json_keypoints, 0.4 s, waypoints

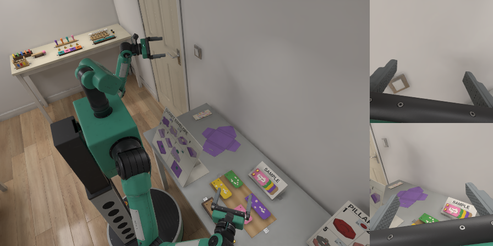R 369 -522 377, 76 64 -7, 64 -76 11, 110. L 513 369 586, 95 -31 -7, -31 -85 -43, 110. Base. Camera 45 -840 1234, 30 64 -71, 87 -49 -8
{"right": {"points": [277.3, -599.3, 385.5, 327.1, -473.2, 369.5, 410.9, -571.5, 384.1]}, "left": {"points": [398.9, 406.5, 594.9, 492.5, 314.2, 558.1, 532.8, 424.5, 613.8]}, "base": [0.0, 0.0, 0.000]}

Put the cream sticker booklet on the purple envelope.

{"right": {"points": [275.4, -598.6, 386.3, 325.3, -472.5, 370.4, 409.0, -570.8, 385.4]}, "left": {"points": [397.1, 407.4, 595.0, 490.8, 315.1, 558.7, 531.0, 425.5, 614.4]}, "base": [73.8, 11.7, 0.048]}
